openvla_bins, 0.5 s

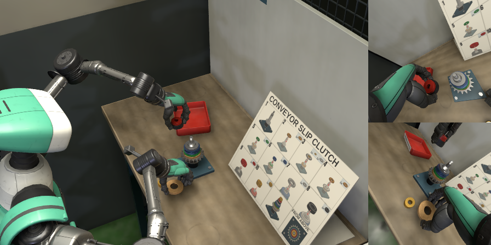R -33 201 1468, 7 77 64, 66 -51 55, 53, tips 15 12 124, 21 80 125, 4 80 125, -12 74 122, -27 77 110. L -25 1 1522, 5 77 63, -77 44 -47, 36, tips 15 -21 124, 24 -73 125, 6 -72 125, -10 -43 56, -22 -42 51. Base. Camera 1117, -6 -77 -63

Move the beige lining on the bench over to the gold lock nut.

127 128 128 128 128 128 103 129 128 128 128 128 128 128 128 128 128 128 128 128 128 128 106 122 159 132 182 171 56 128 128 128 128 128 128 128 128 128 128 128 128 128 128 128 128 128 128
